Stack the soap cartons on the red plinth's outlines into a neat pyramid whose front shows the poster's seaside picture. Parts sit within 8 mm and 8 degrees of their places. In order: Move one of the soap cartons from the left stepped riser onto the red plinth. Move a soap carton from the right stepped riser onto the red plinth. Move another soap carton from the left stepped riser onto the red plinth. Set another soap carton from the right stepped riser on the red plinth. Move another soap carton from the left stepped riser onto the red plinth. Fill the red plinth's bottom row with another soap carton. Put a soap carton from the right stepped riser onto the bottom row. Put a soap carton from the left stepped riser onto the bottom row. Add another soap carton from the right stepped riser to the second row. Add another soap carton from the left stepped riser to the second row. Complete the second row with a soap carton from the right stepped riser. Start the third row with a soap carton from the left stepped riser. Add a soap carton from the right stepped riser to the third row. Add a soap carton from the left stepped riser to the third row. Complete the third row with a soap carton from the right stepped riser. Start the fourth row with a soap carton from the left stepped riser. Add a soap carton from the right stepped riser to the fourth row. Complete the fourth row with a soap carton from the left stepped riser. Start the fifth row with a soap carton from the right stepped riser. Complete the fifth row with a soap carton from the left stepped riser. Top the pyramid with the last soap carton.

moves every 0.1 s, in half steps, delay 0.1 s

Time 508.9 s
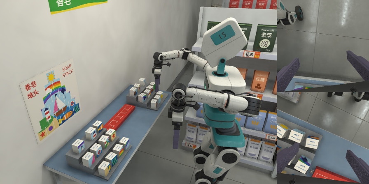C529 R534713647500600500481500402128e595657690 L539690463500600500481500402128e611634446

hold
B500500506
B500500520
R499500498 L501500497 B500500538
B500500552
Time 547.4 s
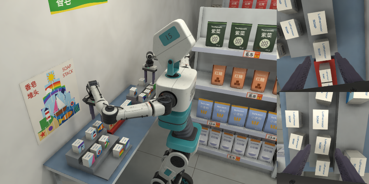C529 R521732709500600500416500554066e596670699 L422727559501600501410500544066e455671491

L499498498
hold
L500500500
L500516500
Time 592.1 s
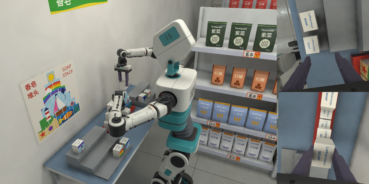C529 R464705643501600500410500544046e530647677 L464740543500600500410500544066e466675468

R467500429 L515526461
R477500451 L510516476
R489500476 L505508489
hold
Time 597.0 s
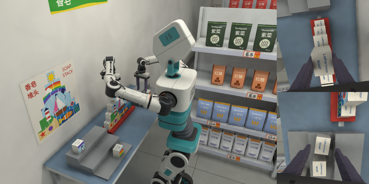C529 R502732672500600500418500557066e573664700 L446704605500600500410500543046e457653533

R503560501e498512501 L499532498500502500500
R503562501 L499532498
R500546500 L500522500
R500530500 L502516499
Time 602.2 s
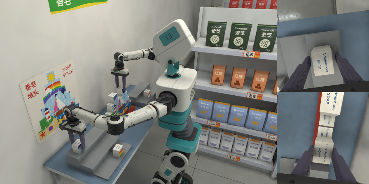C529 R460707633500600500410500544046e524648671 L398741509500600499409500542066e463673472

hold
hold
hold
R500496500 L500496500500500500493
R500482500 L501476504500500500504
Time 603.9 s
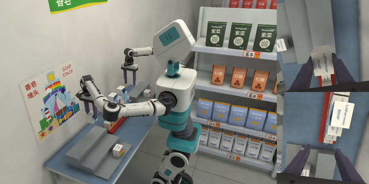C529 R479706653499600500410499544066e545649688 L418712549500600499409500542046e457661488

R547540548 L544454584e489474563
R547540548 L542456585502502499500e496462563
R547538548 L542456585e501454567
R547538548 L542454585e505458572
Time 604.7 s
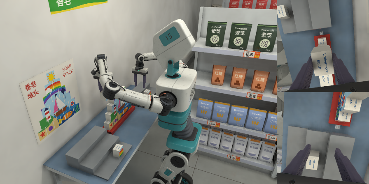C529 R500724675499600500410499544066e571661699 L437692587500600500410501543046e457646518

R546540547 L547490591e523484581
R543538546 L545498593e527494583
R539532541 L545502588e530496581
R530524530 L536502572
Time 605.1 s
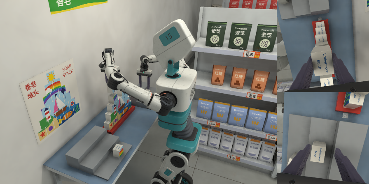C529 R509733685499600500410499544066e583666700 L447690608501600500410501543046e462642537

R519516518 L524500551
R508508509 L512500525
hold
hold
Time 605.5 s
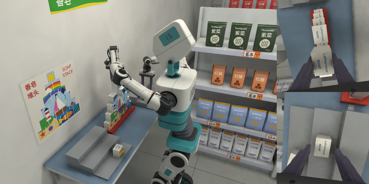C529 R514737690500600500410499544066e589668700 L453690619500600500410500543046e467642548

hold
R500530500 L500546500500502500500
R502558499499500498500 L500590500
R500562500 L499594498e477538487
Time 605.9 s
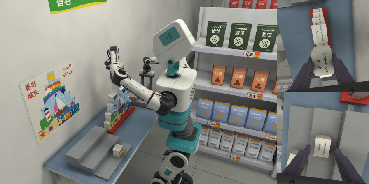C529 R514739690499600500410499544066e589668700 L453694619500600500410500544046e466644547

R500546500 L499570498e485526488
R503530501 L502542499
R502516499 L502524499
R500508500 L500510500
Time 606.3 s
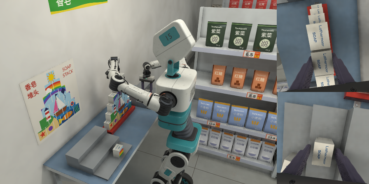C529 R514750690501600500410501544066e588671700 L453710619500600500410500544046e462651545

hold
L500502500
R500498500500500500474 L500502500500500500520
hold
hold
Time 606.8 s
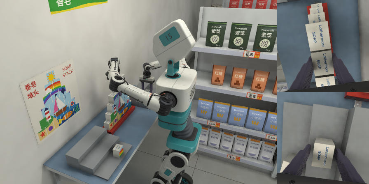C529 R514751690500600500410500544066e588671700 L453711619500600500410500544046e461651545

hold
hold
hold
R498496501 L500496500
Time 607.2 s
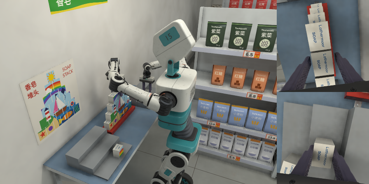C529 R514751690500600500410500544046e588671700 L453712619500600500410500544066e461651545

R496476498 L500474500
R492450491500500500493 L499448496
R482432476500500500504 L502434477
R468424459 L502436456502500499500
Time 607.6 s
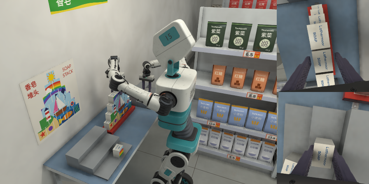C529 R514745689500600500410500544046e587670700 L453706619500600500410500544066e462649545

R457424447e447466500 L502460427503498498500e481476421
R451428441e437462496 L501486405503498498500e473488395
R447430439e432462492 L503500397505498497500e475502387
R447432439 L505510396e482512387
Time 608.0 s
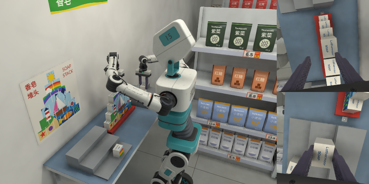C529 R506731680500600500410500544046e576663700 L453697607500600502410500543066e459644529

R448430441 L505526400502498496500e490522391
R450430440 L506540405502498496500
R449430438 L504554408502498496500
R447430439 L503560411503500498500
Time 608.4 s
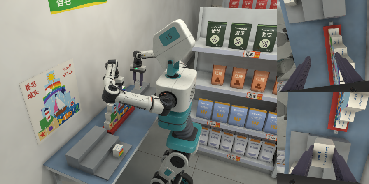C529 R494714665501600500410501544046e561655696 L455702582502600506409499542066e456649504

R448430441 L504562413503500498500
R450432440 L504560413502498496500
R448436436e439456449 L504560413502498496500e534536407
R445444436e441458444 L503560411503500498500
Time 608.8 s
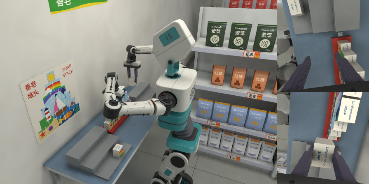C529 R482698651501600500410501544046e546646687 L455715563504600509409500541066e460659482

R442460431 L503560411503500498500
R438480426 L504562413503498498500
R433494422 L504560413503498498500
R432498420 L504560413
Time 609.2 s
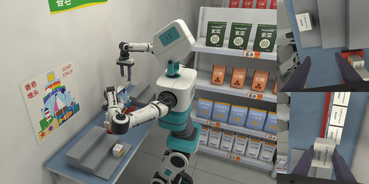C529 R469689636501600500410501544046e531639673 L456729543505599513408500540066e472667462

R432500420 L503560414502498499500
R436500425 L503556418503498498500
R447500439 L503544433
R462500458 L502532453502500499500
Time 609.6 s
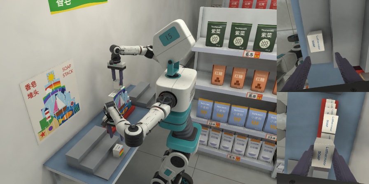C529 R455689618502600500410501544046e517639654 L457742524506599515408500539066e488673448

R481500482 L502516477
L500504493
hold
hold
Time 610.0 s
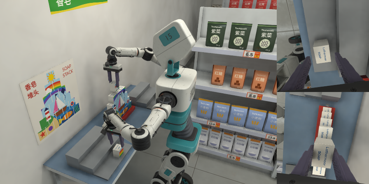C529 R450689612501600500410501544046e514640647 L458746518507598516408500539066e494674444

R499516498 L501530502
R497532499 L502560503
R498534501 L502562503500498500500
R500524500 L501546502
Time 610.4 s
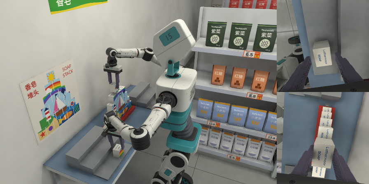C529 R450693612500600500410500544046e513642648 L458753518507598516408500539066e493674445

R502514499 L502530499
R500508500 L502518499
hold
hold
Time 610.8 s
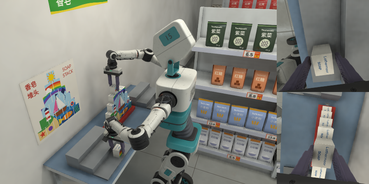C529 R450696612500600500410500544046e513643649 L458761518507598516408500538066e492675446

hold
R500504500501500502520 L498500501500500500474
hold
L500500500
hold
